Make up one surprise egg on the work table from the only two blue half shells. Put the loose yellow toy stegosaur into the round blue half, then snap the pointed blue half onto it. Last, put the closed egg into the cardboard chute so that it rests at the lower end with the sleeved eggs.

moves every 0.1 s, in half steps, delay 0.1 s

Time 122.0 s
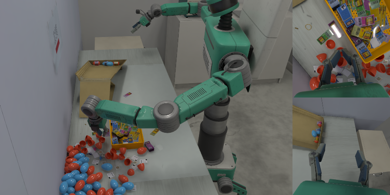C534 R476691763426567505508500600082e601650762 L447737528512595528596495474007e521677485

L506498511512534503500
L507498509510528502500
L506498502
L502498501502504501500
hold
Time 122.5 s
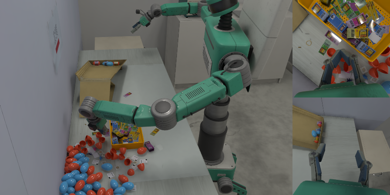C534 R476691763426567505508500600082e601650762 L448737530520593533586500449000e519677489

L503496499500500500500
hold
hold
hold
hold
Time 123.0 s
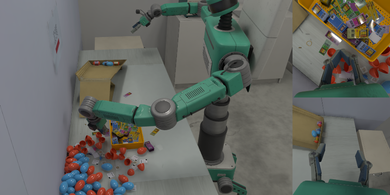C534 R476691763426567505508500600082e601650762 L448737531520593533586500449000e519677489

hold
hold
hold
hold
L503498499
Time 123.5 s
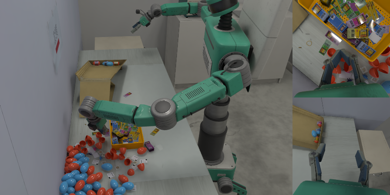C534 R476691763426567505508500600082e601650762 L448737531520593533586500449000e519677489

L503504499
L503512499
L503516497
L503514497
L503514497
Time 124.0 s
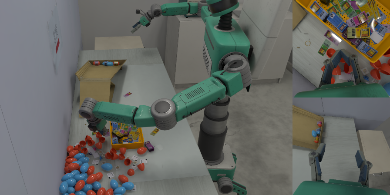C534 R476691763426567505508500600082e601650762 L448740531520593533586500449000e519678490

L503512499
L504508502
L505504504
L505502504
L505502504
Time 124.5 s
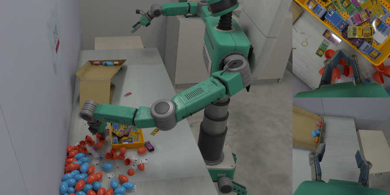C534 R476691763426567505508500600082e601650762 L448743531520592533586500449000e519679490

L507502505
L507502505
L506500502
L506502502
L506502502
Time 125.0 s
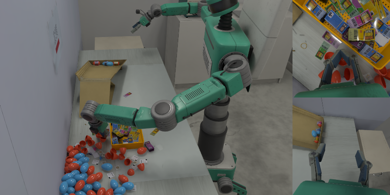C534 R476691763426567505508500600082e601650762 L449744533520593532586500449000e519680490

L505502504
L505502504
L506502502
L504500502
L504500502
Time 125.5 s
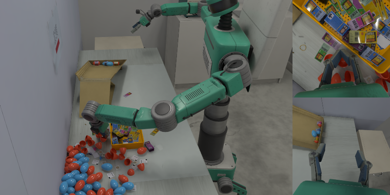C534 R476691763426567505508500600082e601650762 L450745534520593532586500449000e520681490

hold
L504500500
hold
hold
L501496498
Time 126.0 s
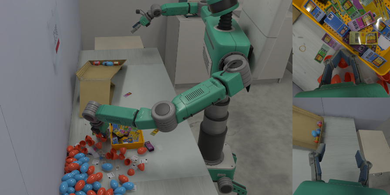C534 R476691763426567505508500600082e601650762 L450746534520593532586500449000e520681490

L502494496
hold
hold
L501496498
hold
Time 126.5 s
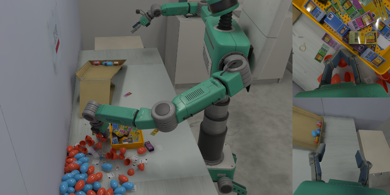C534 R476691763426567505508500600082e601650762 L450746534520593533586500449000e520681490

L502496496
L502496496
L502494496
hold
L502496496
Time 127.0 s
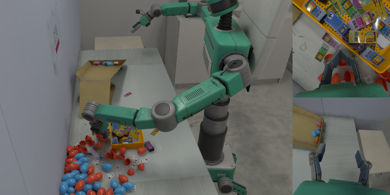C534 R476691763426567505508500600082e601650762 L450745534520593533586500449000e520681490

L502496496
hold
L501496498
L502494496
L502494496
L502494496
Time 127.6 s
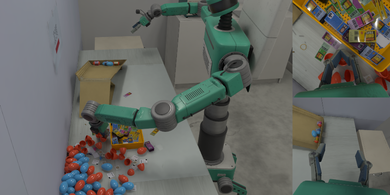C534 R476691763426567505508500600082e601650762 L450745533520593533586500449000e519680490

L501492498
L501488498
L501484498
L500474496
L500466496
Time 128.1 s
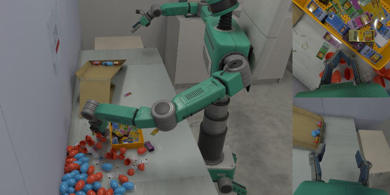C534 R476691763426567505508500600082e601650762 L449743533520593532586500449000e519680490

L500466496
L500470496498500499500
L499480497
hold
hold
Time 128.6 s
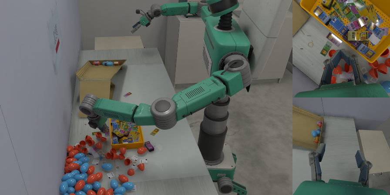C534 R476691763426567505508500600082e601650762 L448736532520593532586499449000e519676489

hold
L503480499499490502513
L503460499496478505536e510494476
L503438497493462506500e515488463
L508430497493452506540
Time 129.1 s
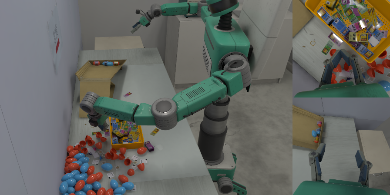C534 R476691763426567505508500600082e601650762 L448732532516594532590500455002e520675486

L519434497501442507528
L529450497509436510521
L538462496515432511500
L542470498519432512511
L542472498519432512500e567506437
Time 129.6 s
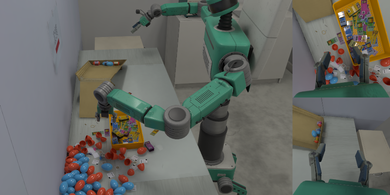C534 R476691763426567505508500600082e601650762 L453719532494594535600506501063e531672468

L545474497519432512512e563506446
L545474497519432512500e558502454
L543474496519432512511e550498462
L543474496519432512500e542500472
L543474496519432512511e535504478
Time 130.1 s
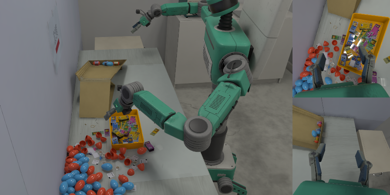C534 R476691763426567505508500600082e601650762 L465711532457584534575512565093e548672453

L543474496519434512500e521510491
L540476497517438511508
L535478495515444511500
L530480495513450510505
L526486495510460508500
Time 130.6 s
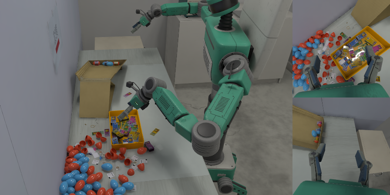C534 R476691763426567505508500600082e601650762 L475705531434574514526505596111e553674450

L520490498509470506500
L512492498506482502500
hold
hold
hold
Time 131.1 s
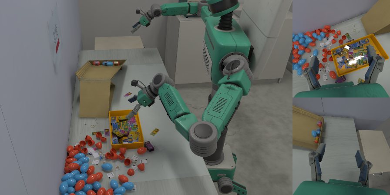C534 R476691763426567505508500600082e601650762 L479703531429570503503499600116e552677452

hold
hold
hold
hold
hold
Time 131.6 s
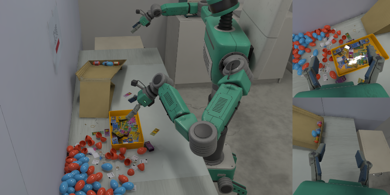C534 R476691763426567505508500600082e601650762 L479703531429570503503499600116e552677452

hold
hold
